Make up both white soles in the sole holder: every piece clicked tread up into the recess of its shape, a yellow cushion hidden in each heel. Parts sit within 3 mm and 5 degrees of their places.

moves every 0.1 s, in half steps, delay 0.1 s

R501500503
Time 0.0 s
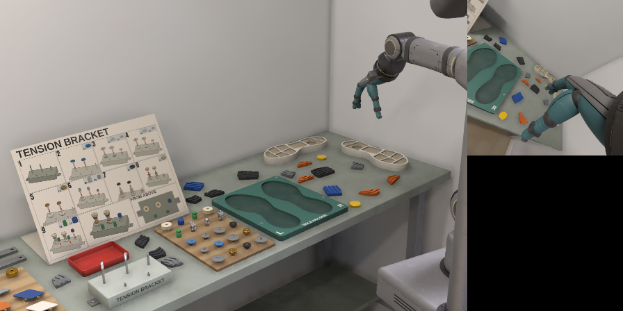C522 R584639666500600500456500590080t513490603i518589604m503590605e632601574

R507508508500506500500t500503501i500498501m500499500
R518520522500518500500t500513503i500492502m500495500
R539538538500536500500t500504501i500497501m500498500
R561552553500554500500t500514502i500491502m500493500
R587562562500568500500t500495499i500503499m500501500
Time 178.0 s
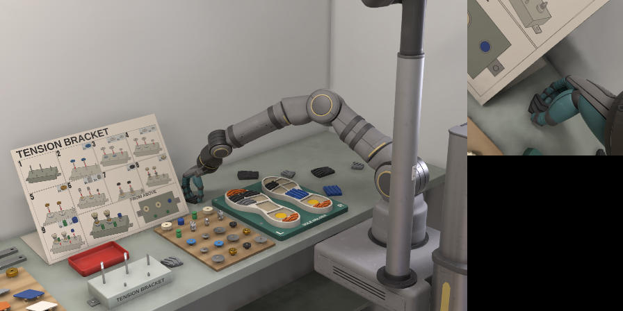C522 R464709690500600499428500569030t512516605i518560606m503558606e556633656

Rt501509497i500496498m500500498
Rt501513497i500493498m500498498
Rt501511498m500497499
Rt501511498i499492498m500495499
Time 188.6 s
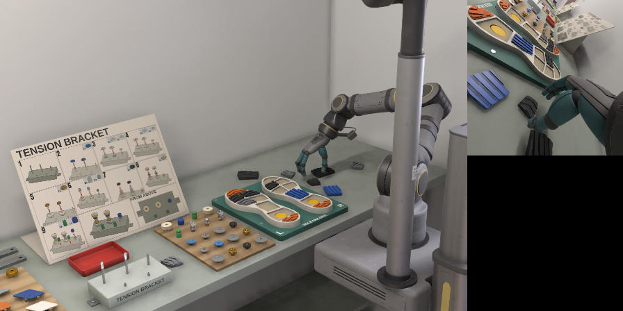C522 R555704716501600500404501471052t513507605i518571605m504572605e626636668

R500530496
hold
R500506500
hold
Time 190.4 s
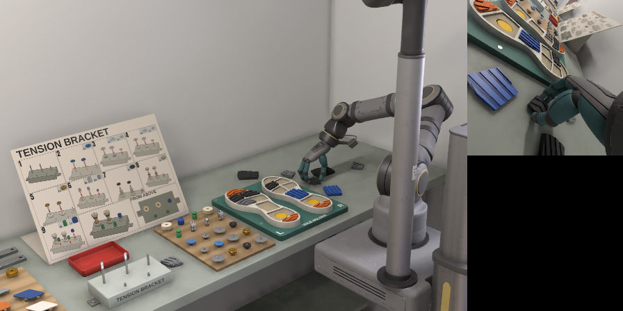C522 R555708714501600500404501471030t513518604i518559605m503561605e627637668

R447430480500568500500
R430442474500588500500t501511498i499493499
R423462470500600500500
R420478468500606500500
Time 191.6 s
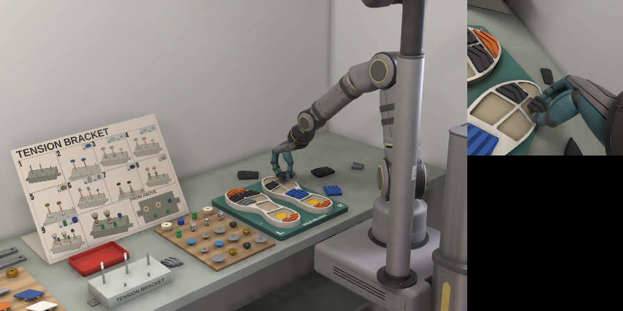C522 R530699705500600499435501576029t513517604i517558605m503560605e591606640

hold
hold
R502500501
hold
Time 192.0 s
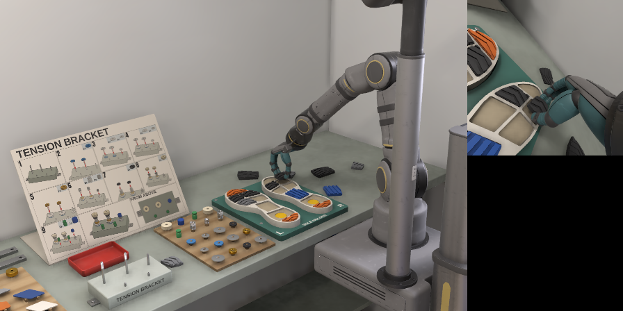C522 R529699705501600500437500578029t513517604i517559605m503560605e590605639

hold
hold
R502500501
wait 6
R501508498503492504500
R500516496504486504500t500511498
R500518496
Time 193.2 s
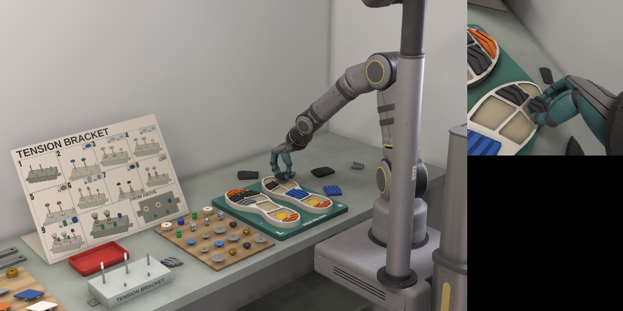C522 R530699705501600500436500577029t513517604i517559605m503560605e590605639

R501514498
R500508500
hold
hold
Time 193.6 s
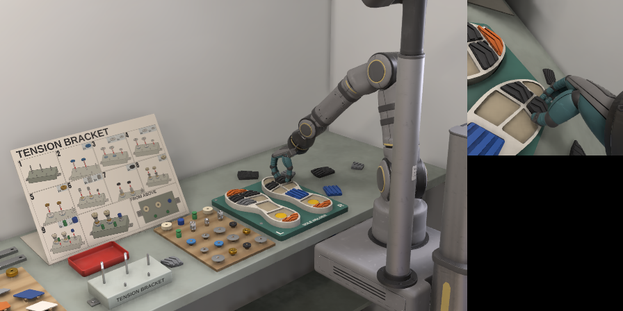C522 R530702704499600502432498573030t513517604i517559605m503560605e591606641

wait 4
Rt500506499i500496499m500498499
Rt500501500i500499500m500499500
Rt500499500i500501500m500501500
Rt500499500i500502500m500502500
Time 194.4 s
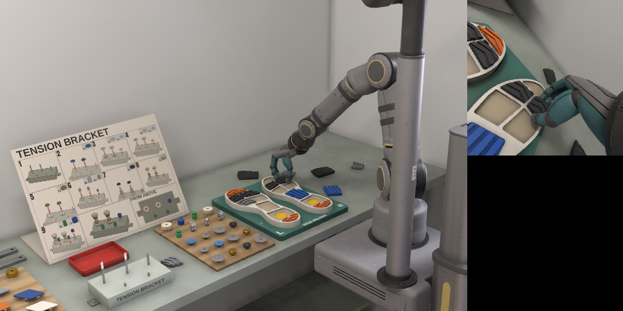C522 R530702704499600502432498573031t512516605i517559606m503560605e591606641

Rt500498500i500503500m500503500
Rt500498500i500503500m500503500
Rt500496500i500505500m500504500
Rt500499500
hold
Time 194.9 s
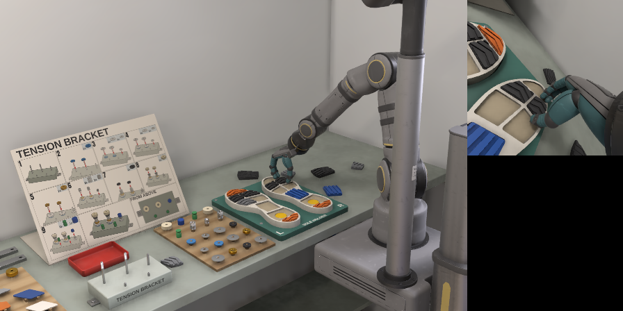C522 R530702704499600502432498573038t512513605i517563606m503564606e591606641

hold
R499492502496500496500
R498478504484500487500
R502468501479500483500
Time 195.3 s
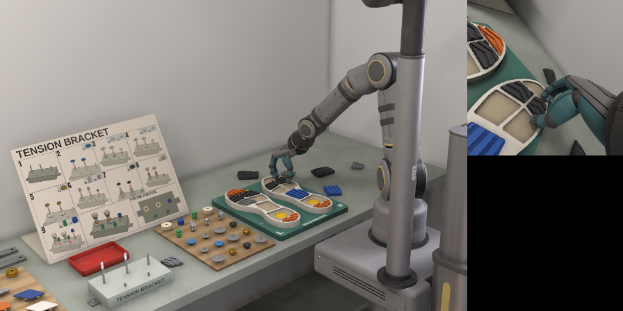C522 R530702704500600501432499573040t512513605i517566606m503566606e591606641

R508470493478500482500e515502505
R519480480484500487500
R526492471
R526506471
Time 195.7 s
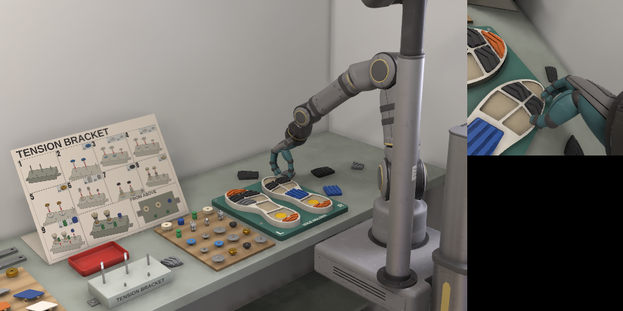C522 R531698702508599491433512573040t512513605i517566606m503566606e593606642

R517518479
R509528491
R504532497
R500528500
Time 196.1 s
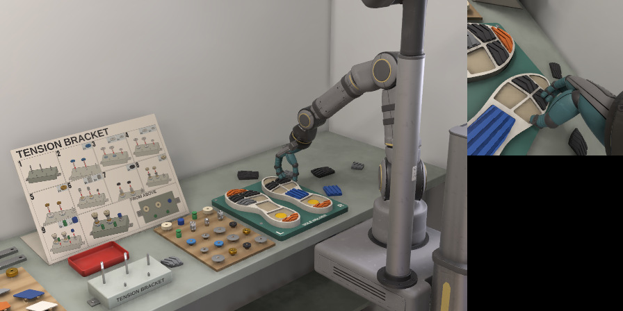C522 R534700699509599490433513573040t512513605i517565605m503565605e594605639

R503528499
hold
R504522497i501504501
R504514497m501504501
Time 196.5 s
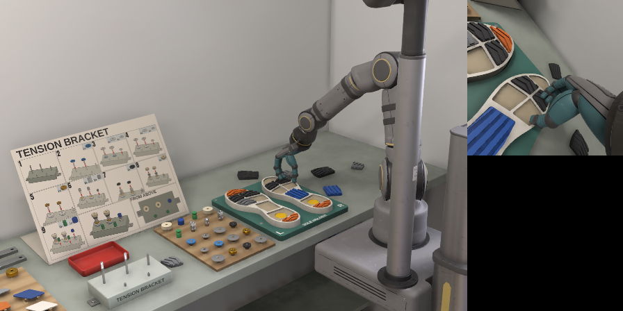C522 R533701700507599492433511573037t512513605i517563604m503563604e593606640

R504500496i501505501m501505501
R504494496i501506501m500506501
R504492497i500506501
R500494500497498496500m500503501
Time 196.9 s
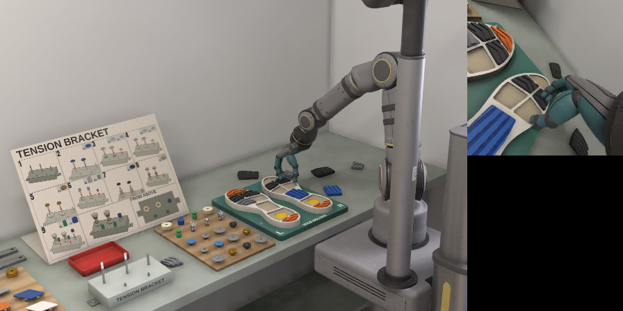C522 R534700699508599491433512573041t512513605i518566605m504567605e594605640

Rm500500501
Ri500498500m500498500
Ri500497500
Rm500498499
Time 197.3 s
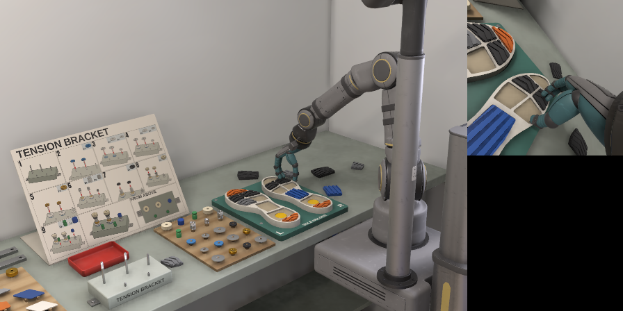C522 R534700699509599490432514572042t512513605i518568606m504567606e594605639

hold
R503494508t500494500i500505500m500505500
R505482521501498503500t500491500i500508500m500508500
R511474544504494504500
R519472573506490505500m500504500
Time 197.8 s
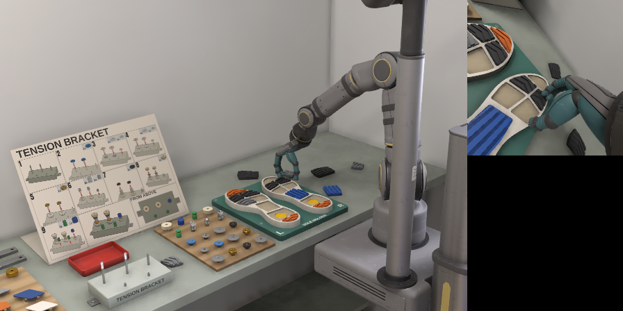C522 R534698700509599490432513572052t512507605i518572606m504572605e594605640

R526478603507486508500
R532486628509482509500
R536496637510482512500
R535506634512482513500
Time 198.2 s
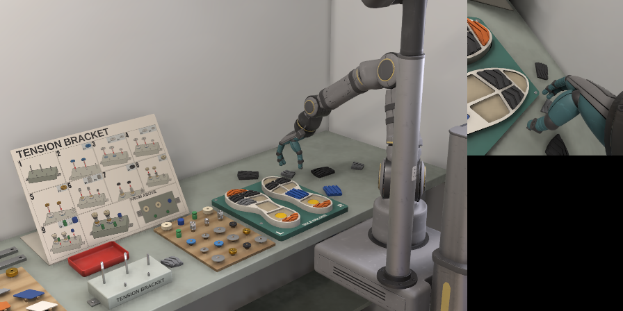C522 R538695716506600494426508567057t512504605i518574606m504574605e598608647

R532518615511484510500
R525528589507488508500
R515528559504492504500
R509520531
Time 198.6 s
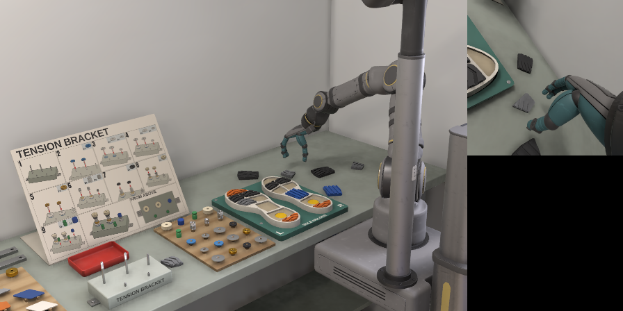C522 R542698733501600499420501561057t512504605i518574606m504574605e605618661

hold
R501502503502500501500
hold
R500500500
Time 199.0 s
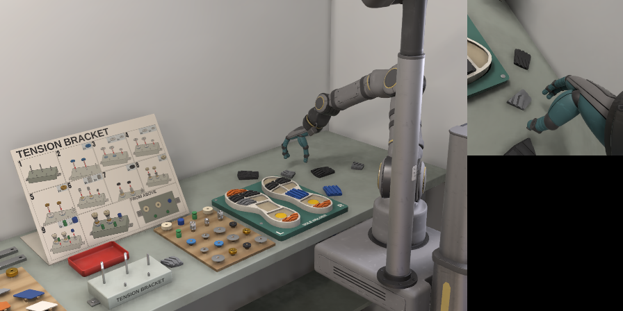C522 R543699736500600500420500560057t512504605i518574606m504574605e607621664

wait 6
R497498501
hold
hold
hold
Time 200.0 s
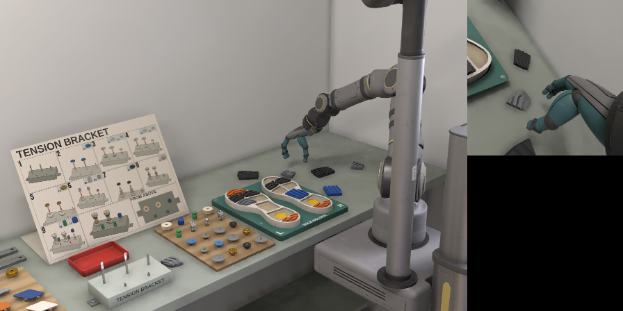C522 R543699736500600500420500560057t512504605i518574606m504574605e606621664

R485514495500498500500
R471528487500496500500
R461542480
R464548478
R478548482
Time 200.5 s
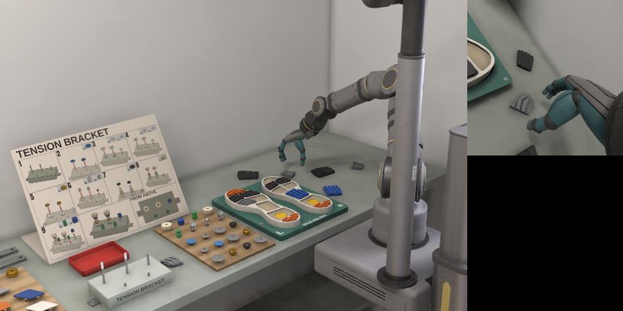C522 R539702735500600500419500559057t512504605i518574606m504574605e605622665

R489542490
R496530496
hold
hold
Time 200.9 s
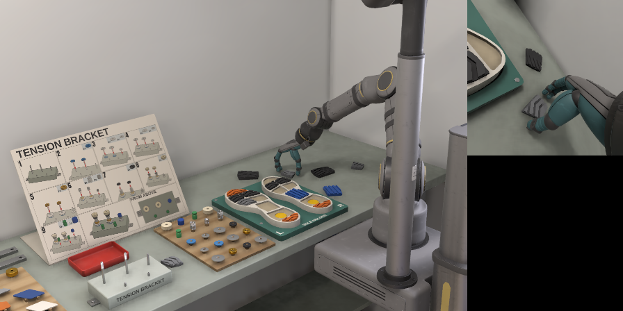C522 R537709732500600500419500558057t512504605i518574606m504574605e603624667

hold
R500498500t500503500i500499500m500497500
R500496500t500509500i500493500m500491500
Rt500512500i500489500m500488500
Rt500511500i500490500m500488500
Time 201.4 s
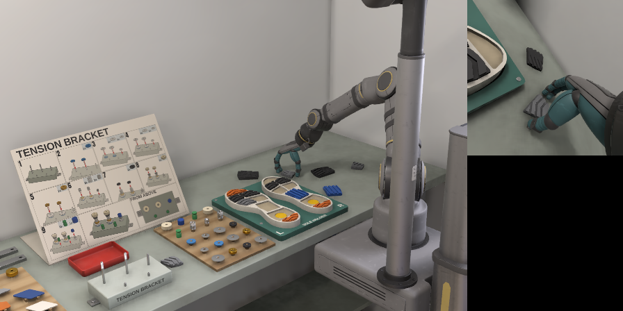C522 R536710732500600500419500558052t512507605i518572606m503571605e603624667

Rt500510500i500489500m500489500
Rt500499500i500499500m500499500
Rt501503499i500497499
Rt501509499i500496499m500500499
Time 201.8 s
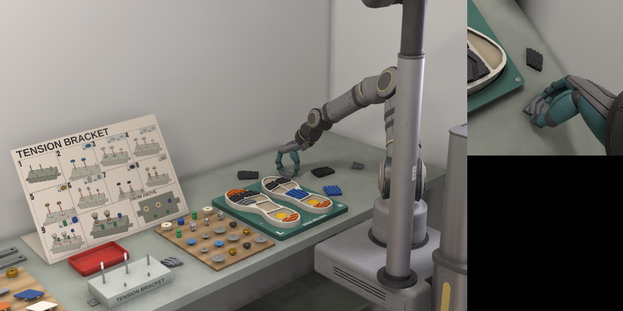C522 R536709732500600500419500558036t512513605i518563606m503561606e603624667

Rt501512498i500494499m500498499
hold
Rt500512498i499491498m500495499
hold
